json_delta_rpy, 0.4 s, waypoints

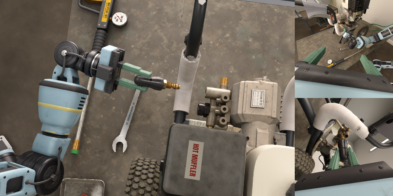R 613 -257 280, 53 -84 8, 63 46 63, 26. L 500 159 479, 27 -82 -50, -96 -17 -24, 110. Camera 438 -536 1134, 17 26 -95, 81 -59 -2

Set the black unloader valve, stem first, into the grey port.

{"right": {"position": {"x": 19.6, "y": -34.8, "z": 11.9}, "rotation": {"roll": -7.1, "pitch": -14.2, "yaw": -3.8}, "grip": 0.00}, "left": {"position": {"x": 0.1, "y": 0.0, "z": 0.1}}}
